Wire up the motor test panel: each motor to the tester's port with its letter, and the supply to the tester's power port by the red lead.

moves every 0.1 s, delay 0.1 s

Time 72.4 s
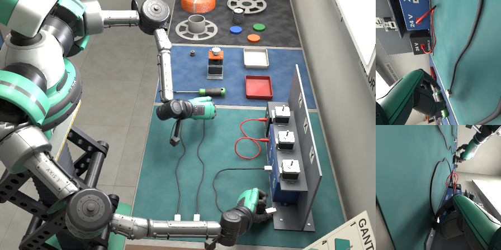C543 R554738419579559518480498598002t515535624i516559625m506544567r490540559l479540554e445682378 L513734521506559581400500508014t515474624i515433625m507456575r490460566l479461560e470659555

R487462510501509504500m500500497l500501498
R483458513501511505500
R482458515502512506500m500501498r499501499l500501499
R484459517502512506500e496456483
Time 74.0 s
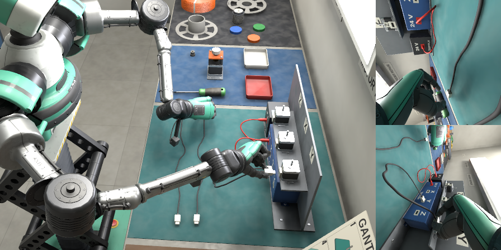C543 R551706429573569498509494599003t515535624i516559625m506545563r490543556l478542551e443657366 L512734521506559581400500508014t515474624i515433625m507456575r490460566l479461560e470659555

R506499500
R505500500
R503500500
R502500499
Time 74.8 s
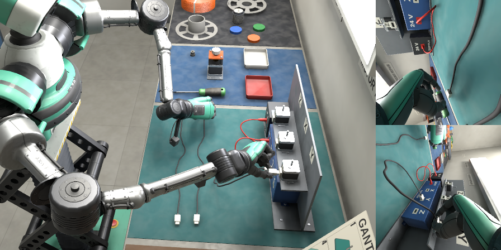C543 R554706429572569498508494600002t516535624i516559625m506545563r490543556l478542551e445659368 L512734521506559581400500508014t515474624i515433625m507456575r490460566l479461560e470659555

hold
hold
hold
R501501498502499499500t501530486i506469484
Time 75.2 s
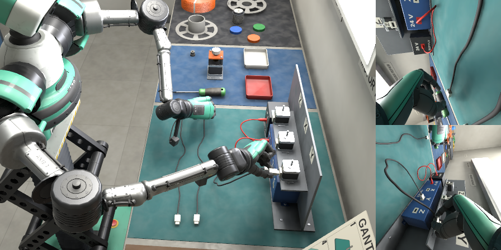C543 R554706429572569497507497600002t517535624i516559625m506545563r490543556l478542551e446658369 L512734521506559580400500508014t515474624i515433625m507456575r490460566l479461560e470659555

R500501498504497499500t500523491i505476489m500500499
R500501498504498498500t499518493i503480492
R500501499501499495500t500515495i503483494
R500501500499500490500t500513496i503486495
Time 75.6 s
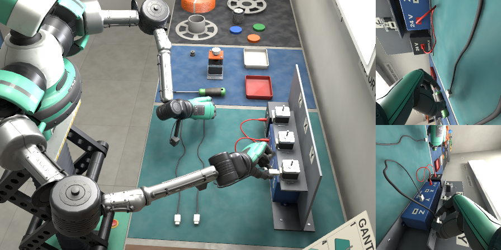C543 R554706429574568502505492600003t516534624i516559625m507545562r490543556l478542551e445661368 L512734521506559581400500508014t515474624i515433625m507456575r490460566l479461560e470659555

R499502499499500485500t499511497i502488496e491509493
R499502499499500482500t499510497i502489496
R499503500499500482500t499509497i501490497
R500502501499500482500i501491497
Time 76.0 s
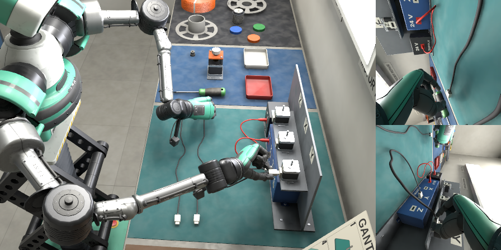C543 R553707429587549501503493600004t516533624i516559625m507545562r490543556l478542551e440666365 L512734521506559581400500508014t515474624i515433625m507456575r490460566l479461560e470659555

R500502501499500481500t499508498i501492498
R500502501498500481500
R501502500498500481500m500500501
R501502500499500481500i501493498
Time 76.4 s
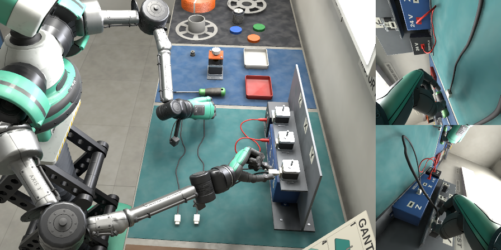C543 R553707430597525501500494600005t516533624i516559626m507545562r490543556l478542551e433683368 L512734521506559581400500508014t515474624i515433625m507456575r490460566l479461560e470659555

R501503498499500483500t499508498r500499501
R501502497499500489500
Rm500499501
R501499500500501498500t500507498
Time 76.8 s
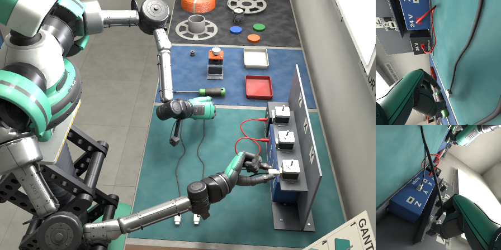C543 R553707429600510501499495600004t515533624i516559626m507545563r490542557l478542551e427698376 L512734521506559580400500508014t515474624i515433625m507456575r490460566l479461560e470659555

Rl501499501
hold
hold
Rt501512497i501489496m500500501r500500501
Rt503526490i504476489m500500502l500500501
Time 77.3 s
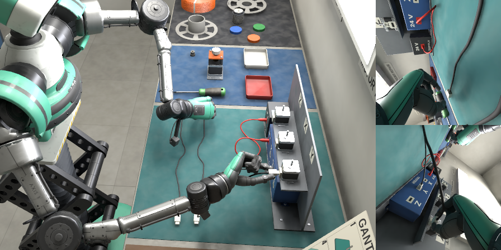C543 R553707429600509500500495600004t515533624i516559626m507544564r490542557l479541552e427698376 L512734521506559581400500508014t515474624i515433625m507456575r490460566l479461560e470659555

R502499499500499502500t505539480i507463478
R504498499501499503500t506543475i509459473m500500499r500500499l500500499
R505498498500499503500t506543475m500501498
R505498498r500501498l500501499
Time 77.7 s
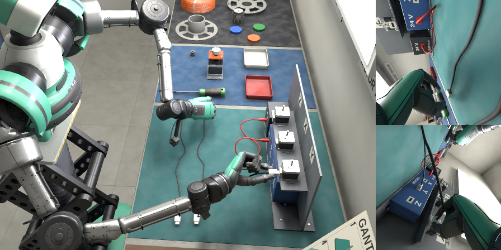C543 R554707429599511501499495600002t515535624i516559625m507544565r490542558l478541553e428697375 L512734521506559581400500508014t515474624i515433625m507456575r490460566l479461560e470659555

Rt506541476i509457472l500501499
Rt506540477m500500499
hold
hold
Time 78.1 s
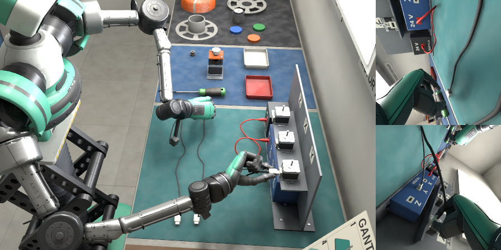C543 R554707429599512502499495600001t516537623i516561625m507545563r490543556l478542551e429695375 L512734521506559581400500508014t515474624i515433625m507456575r490460566l479461560e470659555

hold
R506500499500500499500
R507500498499500498500
R508500498
R508499498499501498500
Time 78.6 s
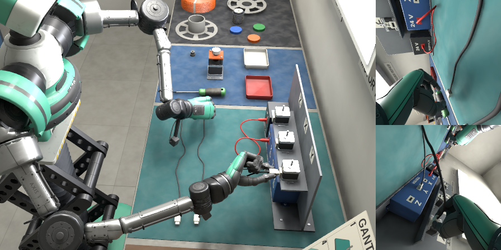C543 R554707429599511502498496600001t516537623i516561625m507545563r490543556l478542551e429697376 L512734521506559581400500508014t515474624i515433625m507456575r490460566l479461560e470659555

R509499498
R510500498
Rt506538478i510455471
hold
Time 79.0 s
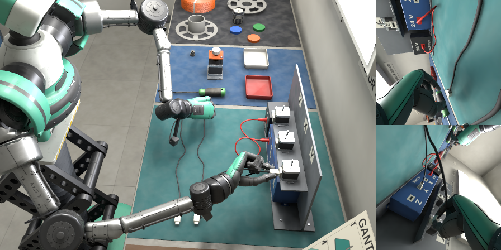C543 R555707428600510502498497600000t516538623i516562626m507545563r490543556l478542551e429697377 L512734521506559581400500508014t515474624i515433625m507456575r490460566l479461560e470659555

hold
hold
hold
R502499499
R499499500
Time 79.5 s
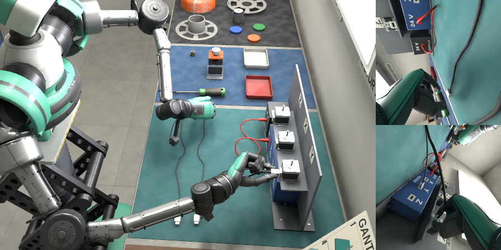C543 R555707428599510502498497600001t516538623i516561625m507545563r490543556l478542551e429697377 L512734521506559581400500508014t515474624i515433625m507456575r490460566l479461560e470659555

R499499500500500500500
hold
hold
R499499500t503529486i507463481
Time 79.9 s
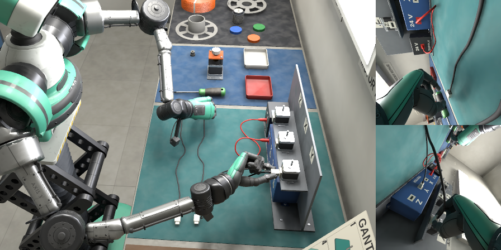C543 R555707428599510502498497600001t516538623i515561625m507545563r490543556l478542551e429697376 L513734521506559581400500508014t515474624i515433625m507456575r490460566l479461560e470659555

Rt501511497i502486496
R498500500t500499500i500501500
R497500500i499502500
R497500500t500499499i500502499
R496499500t500499499i500501499
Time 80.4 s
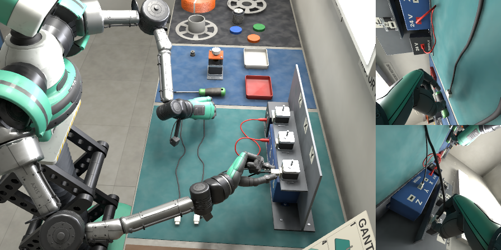C543 R555707428600510502499497600004t516535624i515564626m507545563r490543556l478542551e428697376 L513734521506559581400500508014t515474624i515433625m507456575r490460566l479461560e470659555

R493497500t500493500i500505500m500500502r500499501l500499501
R489495501t500492501i500506500r500500503l500500503
R483493502501503501500i500503500m500498507r500499504l500499504
R479491503502506502500i500499500m500498508r500497505l501498506
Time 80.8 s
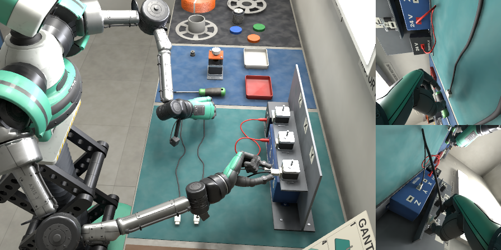C543 R551706429599510501499497600014t516529624i515569625m507545565r490543558l478542553e425695372 L512734521506559581400500508014t515474624i515433625m507456575r490460566l479461560e470659555

R477489504502508502500m500499507r500498506
R478492503503510502500m499501504l500500502e507442468
R481497498504512503500m499500502r500500503l500500502e507453480
R482502498504513505500m500500502r500500502e505470490
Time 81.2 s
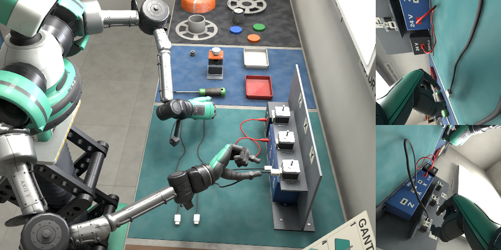C543 R543702429599512491510493599014t516527624i515568625m506543573r490540564l478540558e426679361 L512734521506559581400500507014t515474624i515433625m507456575r490460566l479461560e470659555

R482502498503516505500
R480503499504518505500
R480503500504518506500
R481504499504518506500
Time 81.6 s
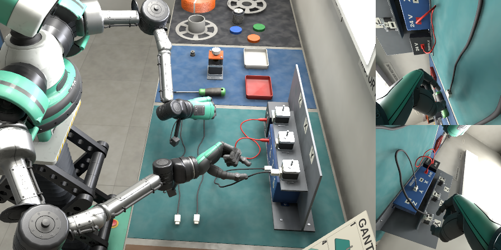C543 R534703427592521468535489593014t516527624i515568625m507543574r490540566l478540559e428670358 L512734521506559581400500508014t515474624i515433625m507456575r490460566l479461560e470659555

R483505499504518505500
R484506499505518505500
R485506498505518505500
R485507498504518505500
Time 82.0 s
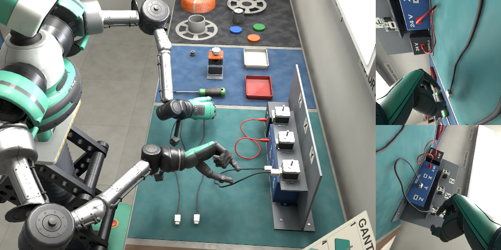C543 R528705426582529450555487582014t516527624i515568625m507543574r490540566l478540559e430672360 L512734521506559581400500508014t515474624i515433625m507456575r490460566l479461560e470659555

R485508498504519505500
R487508498504519505500
R488509498504518505500e508521517
R488510497504518505500e503527519
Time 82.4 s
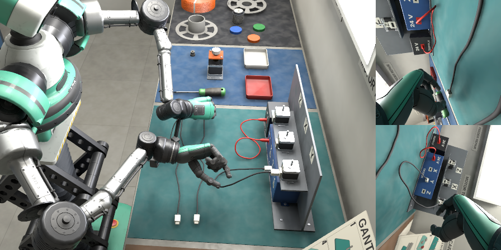C543 R521709424564538433575487565014t516527624i515568625m507543574r490540566l478540559e435677366 L512734521506559581400500508014t515474624i515433625m507456575r490460566l479461560e470659555

R488512496505519505500e502528520
R488512496504519505500e503525520
R489513496504518505500e503522520
R490513496504518505500e502520520
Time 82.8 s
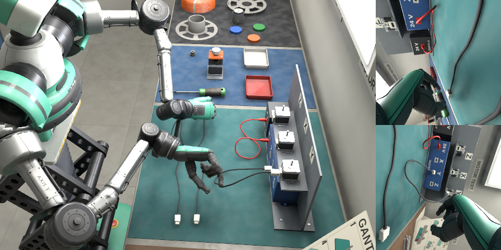C543 R514715422539548421592491539014t516527624i515568625m507543574r490540566l478540559e436690375 L512734521506559581400500508014t515474624i515433625m507456575r490460566l479461560e470659555

R490514495504518505500e500521522
R490516495504518505500e497523523
R490519495504518505500e495523523
R490520495504517504500e493521522
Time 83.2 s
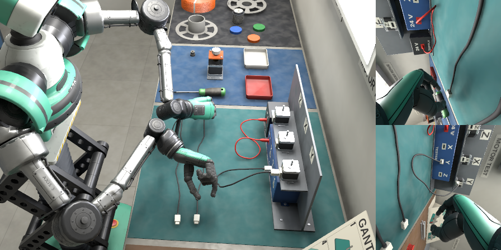C543 R509721420514555418599496514014t516527624i515568625m507543574r490540566l478540559e435699384 L512734521506559581400500508014t515474624i515433625m507456575r490460566l479461560e470659555

R491520496503513503500e490519519
R493519496502508502500e488517515
R495518497501504501500e487515511
R497514498e488512508
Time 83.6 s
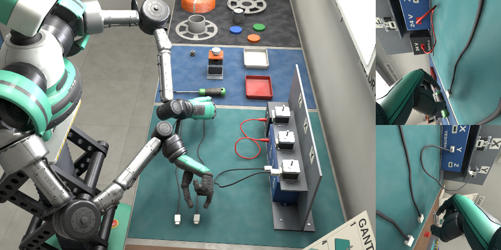C543 R506729418498558419600500498014t516527624i515568625m507543574r490540566l478540559e432705390 L513734521506559581400500508014t515474624i515433625m507456575r490460566l479461560e470659555

R499507500e493507504
R500502500
hold
hold
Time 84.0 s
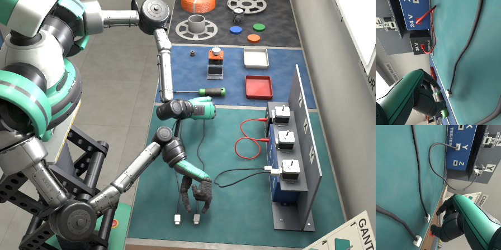C543 R505733418497559419600500496014t516527624i515568625m507543574r490540566l478540559e428708392 L512734521506559581400500508014t515474624i515433625m507456575r490460566l479461560e470659555

R500503500500499500500 L500503500500498500500
R500507500500498500500e493504502 L500507501500496500500
R500511500e490507504 L500511500
R500512500e491507505 L500512500
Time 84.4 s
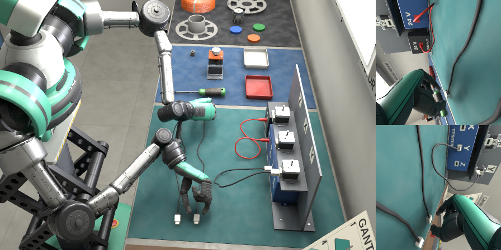C543 R505735418498559419600500498014t516527624i515568625m507543574r490540566l478540559e427709392 L512736521503559581400500504014t515474624i515433625m507456575r490460566l479461560e471660554

R500511500e494505503 L499511500
R499508500 L499507500
L500503500
R500501500
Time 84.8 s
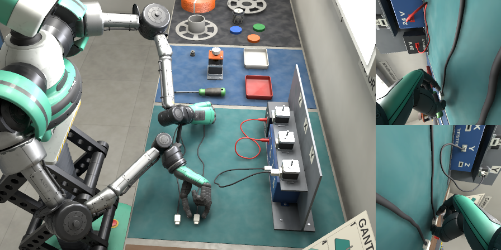C543 R505739418498559419600500498014t516527624i515568625m507543574r490540566l478540559e425711394 L512740521503559581400500504014t515474624i515433625m507456575r490460566l479461560e471663553

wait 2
Rt500501500i500497500 Lt500497500i500503500
Rt500504500i500495500 Lt500494500i500505500
Ri500495500 Li500505500
Ri500495500 Lt500495500i500506500
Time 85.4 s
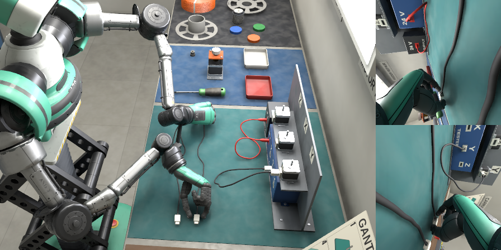C543 R505739418498559419600500498010t515529624i515564626m507543574r490540566l478540559e425711394 L512740521503559581400500504009t515470625i515436626m507456575r490460566l479461560e471663553

Rt500503500i501495500 Lt500495500i501506500
Rt500503500i501495500 Lt500498500i500502500
Rt500503500i501494500 Lt501487496i502513495m500500498r500500499l500499499
Rt500505499i501493498 Lt503474489i505526488m500500497r500500497l501500497
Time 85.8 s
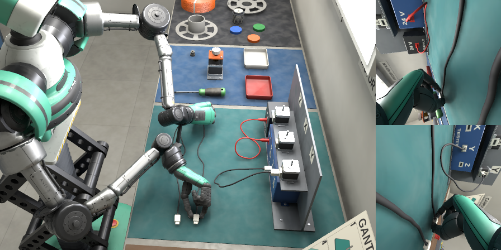C543 R505739418499559419600500498006t515531624i516560626m507543574r490540566l478540559e425711394 L512740521503559581400500504005t515467625i515439626m507456575r490460566l479461560e471663553

Rt501518493i503480491m500500497r500500498l501500498 Lt505465482i507534481m500500497l501500497
Rt502525490i504475488r500500497 Li507533482m500500497r500500497l501499497
Rt502517494i503484493m500500497l501501497 Li507534482m500500497r500500497l501499497
Rt502515495i502486495m500500497r500500497 Lm500500497
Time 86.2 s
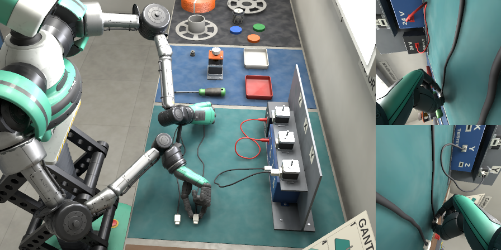C543 R505739418498559419600500498003t515532624i516557625m507543572r490540564l479540558e425711394 L512740521503559581400500504002t515465624i516441625m507456571r490460563l479461557e471663553

Rt503519494i502483493m500500497r500500497l500500498 Lm500500497r500500497l500500498
Rt502515495i502486494m500500497r500500497l500500498
Rm500500497r500500497l500500498 Li507535481m500500497r500499497l500500498
Rm500500497l500501498 L500499500
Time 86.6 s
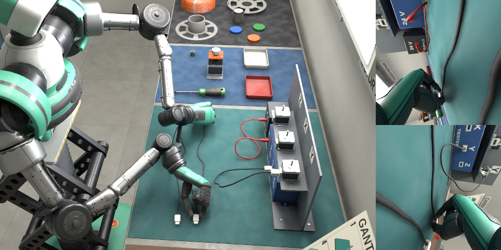C543 R505739418498559419600500498004t515532624i516558625m507544568r490540560l479540555e425711394 L512740521503559581400500504002t515465624i516441625m507456567r491460559l479460554e471663553

R500499500m500500497r500501497l500501498 L500492498500501499500m500500497r499499498l500499498
L501483495500503499500
Rt503515495m500500497l500501498 L502478487500510500500t504467484m500500497r499499499
Rm500501498r499501499 L503478480500516500500e502481501
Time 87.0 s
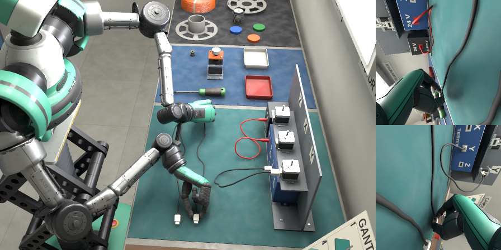C543 R505739418498559419600500498004t515533624i516558625m507544565r490541557l478542552e425711394 L513734519509559580401500510002t515465624i516441625m507455564r490459557l478459552e471660554

L505482476500519500500m500499499r500498499l500499499
L506487476500520500500
Rt502515495m500501499r500502499 L506492476500520500500
L507493477499520500500
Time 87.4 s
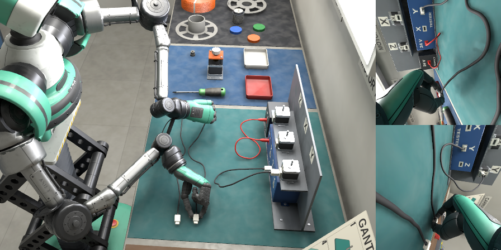C543 R505739418498559419600500498004t516532624i516558625m507545563r490542556l478542551e425711394 L516729510528559576406500534002t515465624i516441625m507455563r490457556l478458551e471654554

L507495478499520500500
L507496479499520500500e499489504
L507497479500520500500
L508497480500520500500
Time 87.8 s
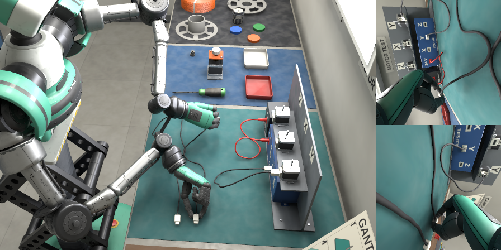C543 R505739418498559419600500498005t516532624i516558625m507545562r490543556l478542551e425711394 L520727500548560564420501559002t515465624i516441625m507455563r490457556l478458551e471651555

L509498481499520500500
L509499481499520500500
L509499481499520500500e495504512
L510499481499520500500
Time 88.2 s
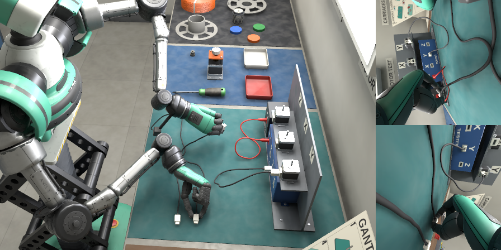C543 R505739418498559419600500498005t516532624i516558625m507545562r490543556l478542551e425711394 L524726490566560546442501582002t515465624i516441625m507455563r490457556l478458551e470648559

L512500482499520500500
L513500482499520499500
L514500481499520500500
L515501481499520500500t506467484
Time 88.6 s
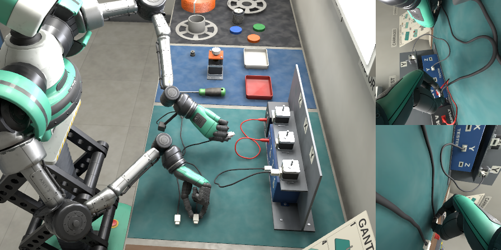C543 R505739418498559419600500498005t516532624i516558625m507545562r490543556l478542551e425711394 L530727482576560525468502595002t515465624i516441625m507455563r490457556l478458551e469649561

L517501481499520500500
L519502482499520500500e502503496
L524502481499520500500
L527502481499518500500
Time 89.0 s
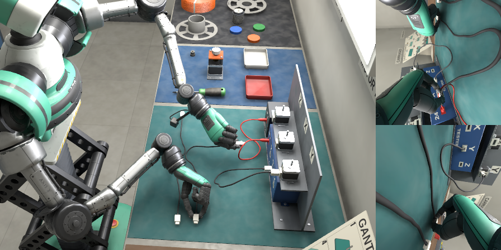C543 R505739418498559419600500498005t516532624i516558625m507545562r490543556l478542551e425711394 L537727474580560505492503600002t516465624i516441625m507455563r490457556l478458551e469649560

L529503483499512500500t504465483
L529503486
L524502491500501500500
L517500495
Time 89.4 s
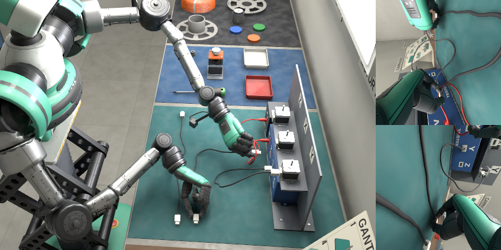C543 R505739418498559419600500498005t516532624i516558625m507545562r490543556l478542551e425711394 L549729467579560493506504600002t515465624i516441625m507455563r490457556l478458551e471655554

L509500498
hold
hold
hold
L502500500498500500500
